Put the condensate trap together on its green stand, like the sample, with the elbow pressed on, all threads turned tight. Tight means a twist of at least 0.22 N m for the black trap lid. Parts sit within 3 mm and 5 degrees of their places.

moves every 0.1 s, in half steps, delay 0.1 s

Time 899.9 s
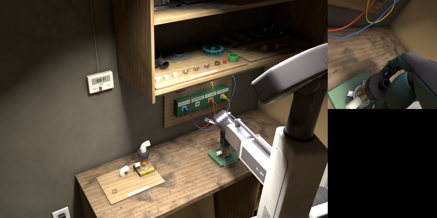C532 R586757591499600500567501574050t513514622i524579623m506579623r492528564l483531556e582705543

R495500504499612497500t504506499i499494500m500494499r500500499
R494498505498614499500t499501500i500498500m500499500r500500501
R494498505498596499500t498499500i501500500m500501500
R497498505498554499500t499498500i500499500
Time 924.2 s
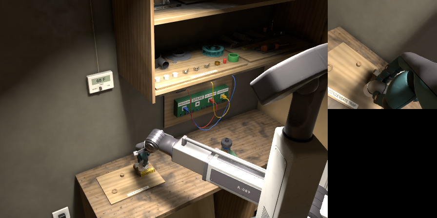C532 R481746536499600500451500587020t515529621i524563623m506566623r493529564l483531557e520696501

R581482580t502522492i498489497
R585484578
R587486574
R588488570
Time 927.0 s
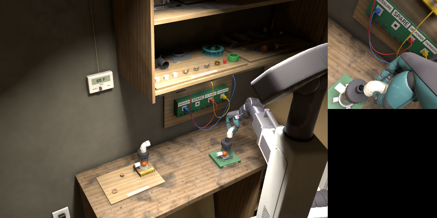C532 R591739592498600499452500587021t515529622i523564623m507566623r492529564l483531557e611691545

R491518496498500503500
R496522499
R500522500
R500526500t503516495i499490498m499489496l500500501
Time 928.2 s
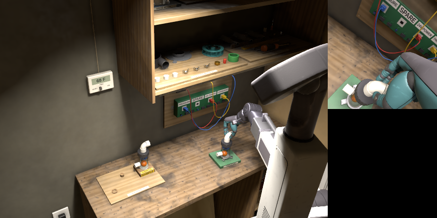C532 R588746590495600498452500588020t515529621i523563623m507565622r492529564l483530557e610697544

Rt501506498i499497499m500497499l501500500
Rt500499500i500501500m500501500r499500500l500500501
Rr499500500l500500501
Ri500501500m500501500r499500500
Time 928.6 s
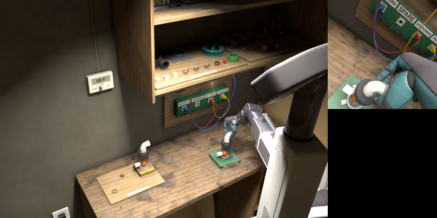C532 R588746590495600498454500589022t515527621i524563623m507565622r492529564l483530556e610697544

Rt500499500i500501500m500501500r500500499
R501500503t500498500i500503500m500503500
Rt500495500i500507500m500505500r500500503l501500503
Rt500495500m500505500r500501507l500500505
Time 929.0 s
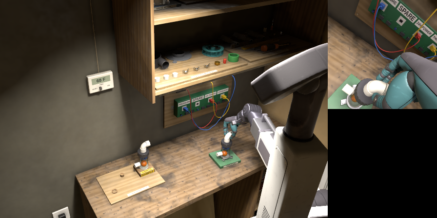C532 R588746590495600498454500589026t515525622i524565623m507567622r492528564l482530557e610697544

Rt500498500i500505500m499504500r500501505l500501510
R502498501r500502509
R502484501t500497500i500505500m499505500l500501504
R502470501502500501500i500505500r499502506l500501502
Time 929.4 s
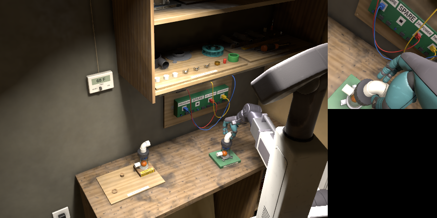C532 R588746591495600498454500589035t515522622i524572623m506572622r492530572l482531565e610697544

R502464501505500503500l500501504
R501466498508502506500
R502476494514502512500l500501504
R501490491522502517500
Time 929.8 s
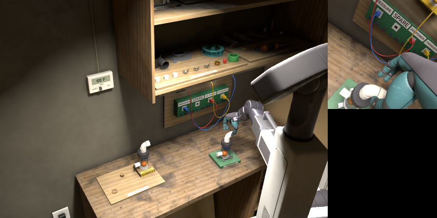C532 R588739590493600501454496589043t515519622i524577623m506577622r491531578l482532569e611693542

R504500491526502518500
R503500492526504518500
R502500494520502514500
R501502496513502509500
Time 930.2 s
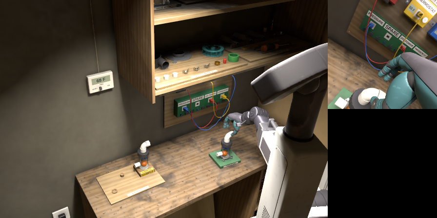C532 R588738589481596518458475587043t515518622i524577623m506577622r491532579l482532570e615698532

R503502499507500505500
hold
hold
hold
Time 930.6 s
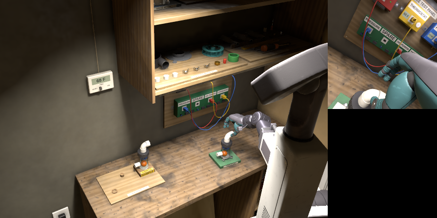C532 R588738589477594524459468586043t515518622i524577623m506577622r491532579l482532570e616700529

Rt505502501i500504500m500501501
Rt527515499i501521497m500513502r500501503l500501502
Rt548536488i502540490m500538498r497523530l497506514
Rt549556472i502552477m499556487r492570538l487536532
Rt525566458i502542474m498557475r492597516l480572521
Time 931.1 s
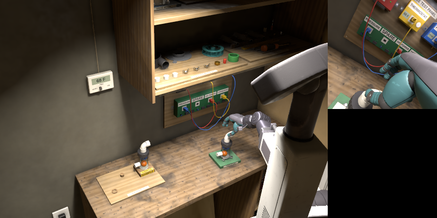C532 R588738589477594524459468586047t540530622i525596621m506590625r490534586l481533574e616700529

Rt496556460i501525479m498537477r495588488l482579497
Rt484533476l488555482
Rt488512493i499500500m500504496
Rt495495505i494479518m499488510r500497502l499504495
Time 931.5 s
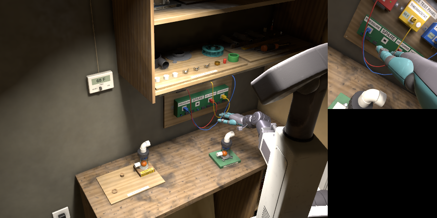C532 R588738589477594524459468586028t563599577i527638595m504646601r483636600l461613589e616700529

Rt494480512i490448528m499438523r501460521l501484512
Rt484466511i493424522m501406505r505414511l509446517
Rt472456502i497435509m502409480r507406484l516424498
Rt471462493i500461499m502446470r507431463l516432478
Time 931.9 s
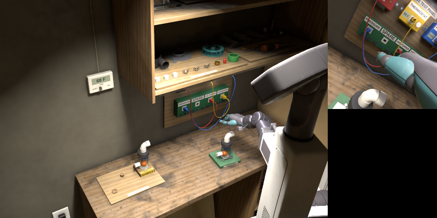C532 R588738589477594524459468586000t551585587i517593622m504593623r484601617l463601597e616700529

Rt479474493l515463470
Rt490488497i500496499m501494492l509489482
Rt496497497m501496492r501497494l503497492
R502506501t498498498i500495499l501499497
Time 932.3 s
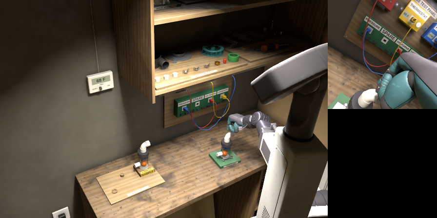C532 R588738589477594524459468586000t523547581i517555621m506540593r491533581l480533574e616700529

R502516501500496500500r500499498
R502524504500494500500
R502524504
R502522501499498502500
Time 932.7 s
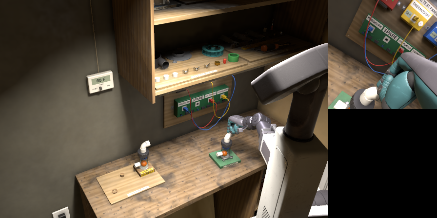C532 R588741589477594524457468585000t522545580i518550619m506537588r491531578l480532571e617702530

R502520501t499500500
R502522501
R501528503
R501530503i501497499
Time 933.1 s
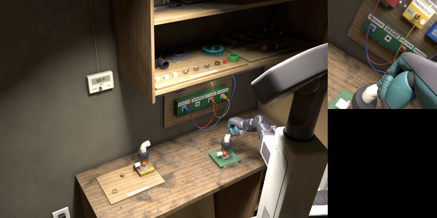C532 R588743588475594524457467584000t522545580i517552620m506537588r491531578l480532571e617705530

hold
hold
Ri500496499
Ri500493498
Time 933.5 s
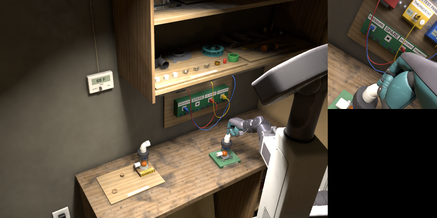C532 R588744588475594525457466584000t522545580i518554620m506537588r491531578l480532571e617705530

R501520506
R501510506
R502498504i501493498
R503482502i501493498
R504472501500504500500
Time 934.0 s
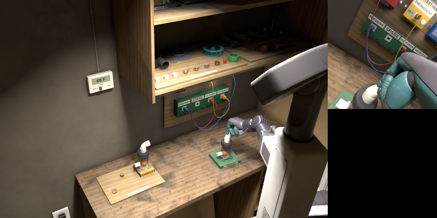C532 R588743589475594524457468584000t522545580i518551620m506537588r491531578l480532571e617705530

R501470498500506500500i500499500
R498482499500506500500i500502501
R499492502
hold
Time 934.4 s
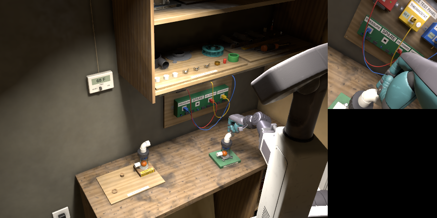C532 R588738588476594524459468586000t522545580i518548619m506537588r491531578l480532571e616700529

hold
hold
R502484501
R503470502498504503500
R506470502493510510500
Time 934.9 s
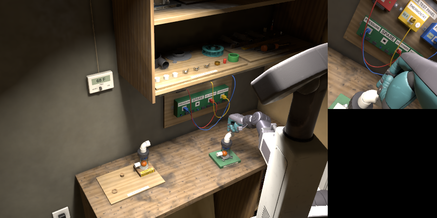C532 R588737588476594525460468586000t522545580i518549619m506537588r491531578l480532571e616699529

R509480501489516519500
R512488501487520523500
R513490499486522524500
R511492498486522524500
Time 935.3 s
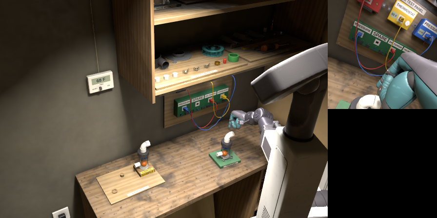C532 R589732588468592521473470591000t522545580i518549619m506537588r491531578l480532571e618696529

R510492500486522524500
R512494501486522524500
R512494501486522524500
R512494501487520523500
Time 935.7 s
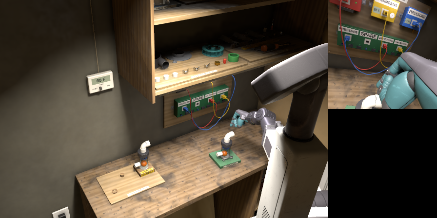C532 R591730588455588518493477597000t522545580i518549619m506537588r491531578l480532571e620695527

R508496503493514514500
R503498502
hold
hold
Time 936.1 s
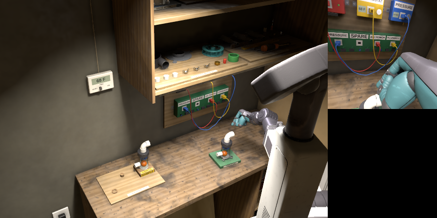C532 R592729588448583518505482598000t522545580i518549619m506537588r491531578l480532571e621695527

hold
R503498502494506508500
R505496503490512515500
hold
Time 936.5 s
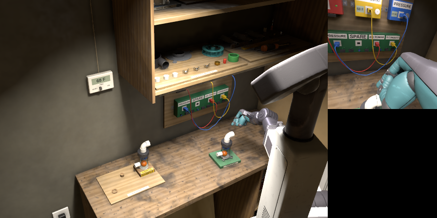C532 R592728588445582517508485599000t522545580i518549619m506537588r491531578l480532571e621695527

R503500502498504503500
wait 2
R501500503
hold
R502502504
R506508519499500502500
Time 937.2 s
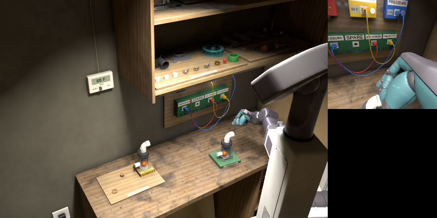C532 R592728588443581517512487598000t522545580i518549619m506537588r491531578l480532571e621695527

R513514538496500502500
R529520561491500503500
R543530571487502505500
R543562551489502505500
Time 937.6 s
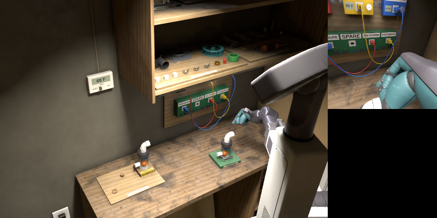C532 R595730595442580515512490599000t522545580i518549619m506537588r491531578l480532571e624696535

R534592521493502503500
R524606500496500502500
R519610494496500502500
R516610491
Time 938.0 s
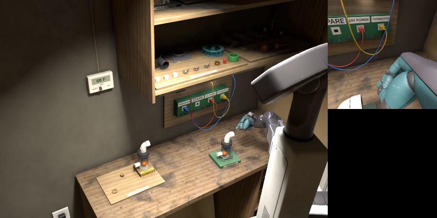C532 R602747601440579510513497599000t522545580i518549619m506537588r491531578l480532571e631709543

R513610492497502501500
R513606492
R512598494497500501500
R509576494
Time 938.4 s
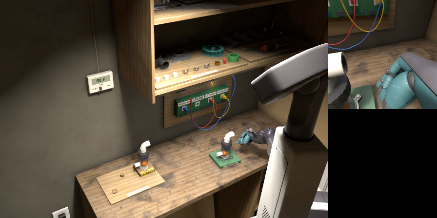C532 R605770599439578509513499599000t522545580i518549619m506537588r491531578l480532571e633727542

R507550497
R504524498498500499500
hold
hold
